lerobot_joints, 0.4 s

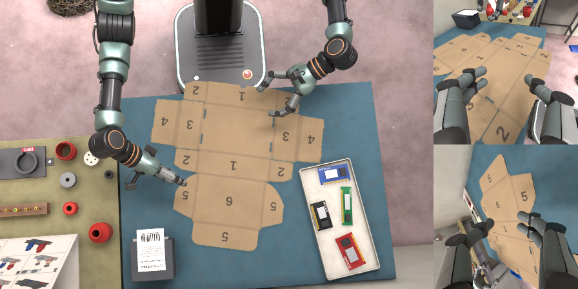R joints 31 10 70 50 -79 118, 662 -173 966, 38 63 -68, -35 -58 -73, 39, tips 0 -29 146, 12 27 147, -12 27 147. L joints -8 13 113 65 -73 21, 454 104 965, 36 -79 -50, -93 -36 -10, 64, tips 0 41 145, 12 -40 147, -12 -40 147. Torso joints 800. Base. Camera 754 -64 2161, -15 1 -99, 7 100 0
{"right_j1.pos": 30.8, "right_j2.pos": 10.4, "right_j3.pos": 70.5, "right_j4.pos": 50.5, "right_j5.pos": -78.8, "right_j6.pos": 117.7, "right_grip.pos": 31, "right_thumb_x.pos": 0.0, "right_thumb_y.pos": -28.7, "right_thumb_z.pos": 145.7, "right_index_x.pos": 11.5, "right_index_y.pos": 27.5, "right_index_z.pos": 146.8, "right_middle_x.pos": -11.5, "right_middle_y.pos": 27.5, "right_middle_z.pos": 146.8, "left_j1.pos": -8.2, "left_j2.pos": 13.0, "left_j3.pos": 112.8, "left_j4.pos": 65.2, "left_j5.pos": -72.7, "left_j6.pos": 21.3, "left_grip.pos": 51, "left_thumb_x.pos": 0.0, "left_thumb_y.pos": 41.2, "left_thumb_z.pos": 145.5, "left_index_x.pos": 11.5, "left_index_y.pos": -40.0, "left_index_z.pos": 146.5, "left_middle_x.pos": -11.5, "left_middle_y.pos": -40.0, "left_middle_z.pos": 146.5, "t1.pos": 799.7, "forward.pos": 0.0, "left.pos": 0.0, "turn_left.pos": 0.0}

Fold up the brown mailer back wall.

{"right_j1.pos": 31.0, "right_j2.pos": 10.5, "right_j3.pos": 71.6, "right_j4.pos": 50.4, "right_j5.pos": -79.7, "right_j6.pos": 118.7, "right_grip.pos": 31, "right_thumb_x.pos": 0.0, "right_thumb_y.pos": -29.0, "right_thumb_z.pos": 145.8, "right_index_x.pos": 11.5, "right_index_y.pos": 27.6, "right_index_z.pos": 146.8, "right_middle_x.pos": -11.5, "right_middle_y.pos": 27.6, "right_middle_z.pos": 146.8, "left_j1.pos": -8.0, "left_j2.pos": 13.4, "left_j3.pos": 114.0, "left_j4.pos": 65.2, "left_j5.pos": -73.3, "left_j6.pos": 22.7, "left_grip.pos": 51, "left_thumb_x.pos": 0.0, "left_thumb_y.pos": 41.5, "left_thumb_z.pos": 145.5, "left_index_x.pos": 11.5, "left_index_y.pos": -40.4, "left_index_z.pos": 146.5, "left_middle_x.pos": -11.5, "left_middle_y.pos": -40.4, "left_middle_z.pos": 146.5, "t1.pos": 765.2, "forward.pos": -0.1, "left.pos": 0.1, "turn_left.pos": 0.0}
